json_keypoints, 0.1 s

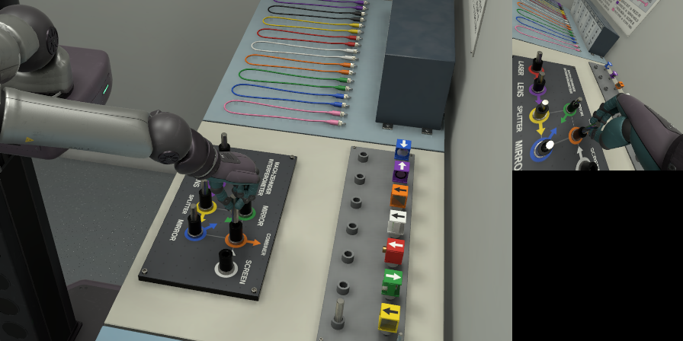R 454 -76 113, 3 4 -100, 70 71 5, 2, tips 15 36 124, 24 57 126, 6 51 125, -10 43 56, -22 42 51. Base. Camera 679 -925 915, -16 75 -64, 98 22 0
{"arm": {"points": [449.8, -80.2, 232.9, 446.0, -83.8, 112.5, 461.8, -67.9, 113.6], "thumb": [15.0, 36.5, 124.5], "index": [23.7, 57.2, 125.6], "middle": [6.5, 50.6, 125.4], "ring": [-10.3, 43.0, 56.2], "little": [-22.0, 41.7, 51.1]}, "base": [0.0, 0.0, 0.000]}

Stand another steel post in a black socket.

{"arm": {"points": [450.8, -81.3, 231.9, 447.2, -83.6, 111.5, 461.3, -69.4, 112.5], "thumb": [15.6, 44.7, 122.1], "index": [22.1, 49.8, 123.5], "middle": [7.1, 50.1, 125.1], "ring": [-10.6, 42.5, 56.0], "little": [-21.4, 40.8, 51.3]}, "base": [-0.2, 0.2, 0.000]}
